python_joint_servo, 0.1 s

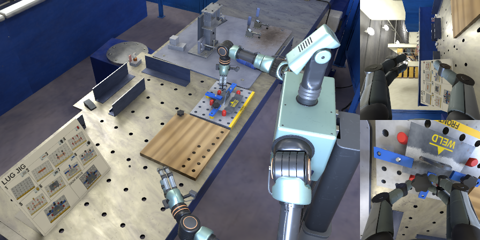R joints 14 60 70 57 -94 -114, 436 -629 104, 0 0 -100, -12 99 0, 29, tips 0 -23 144, 12 24 146, -12 22 146. L joints -15 42 116 125 -32 -85, 500 199 256, 65 -76 2, 5 2 -100, 55, tips 0 37 145, 12 -35 146, -12 -35 146. Torso joints 927. Base. Camera 168 953 1283, 24 -70 -67, -96 -29 -3
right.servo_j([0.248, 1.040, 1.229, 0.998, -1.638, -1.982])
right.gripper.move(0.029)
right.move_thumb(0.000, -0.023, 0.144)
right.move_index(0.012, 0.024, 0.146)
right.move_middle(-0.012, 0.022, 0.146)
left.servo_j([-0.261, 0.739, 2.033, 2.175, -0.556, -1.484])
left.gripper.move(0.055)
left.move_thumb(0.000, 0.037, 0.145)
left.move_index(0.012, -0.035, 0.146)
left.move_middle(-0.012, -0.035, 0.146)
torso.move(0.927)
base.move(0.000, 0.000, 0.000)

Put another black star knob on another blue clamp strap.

right.servo_j([0.206, 1.108, 1.098, 1.067, -1.549, -2.379])
right.gripper.move(0.015)
right.move_thumb(0.000, 0.000, 0.135)
right.move_index(0.012, 0.004, 0.139)
right.move_middle(-0.012, 0.005, 0.140)
left.servo_j([-0.260, 0.739, 2.033, 2.169, -0.555, -1.479])
left.gripper.move(0.056)
left.move_index(0.012, -0.036, 0.146)
left.move_middle(-0.012, -0.036, 0.146)
